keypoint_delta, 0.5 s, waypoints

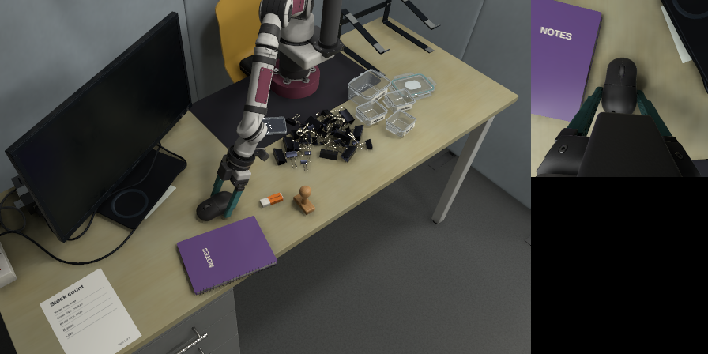R -118 1018 763, -35 91 -21, -52 0 85, 62. Camera 1037, 0 77 64, 100 0 0

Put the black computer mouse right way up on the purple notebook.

R503445472516500499502500474
